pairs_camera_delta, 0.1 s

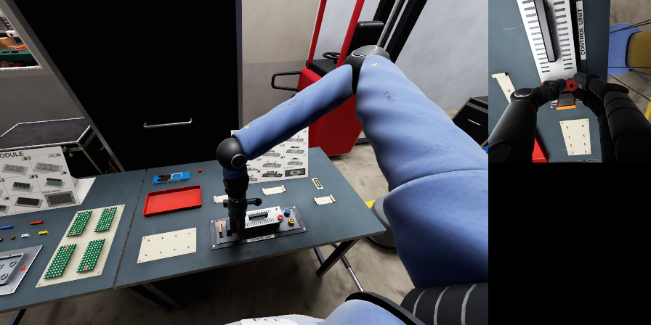R -23 244 727, 0 72 69, -1 69 -72, 10, tips 0 -17 177, 15 15 178, -15 16 177. Base. Head -12 43. Camera 779, 0 -73 -69

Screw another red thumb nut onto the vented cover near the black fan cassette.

position x=+1 y=+2 z=-2 rotation rx=-0.5 ry=+18.2 rz=+17.2 grip=-10 thumb thumb_x=+0 thumb_y=+15 thumb_z=-7 index index_x=+0 index_y=-7 index_z=-3 middle middle_x=+0 middle_y=-8 middle_z=-3 | head pan=-0.1 tilt=+0.0
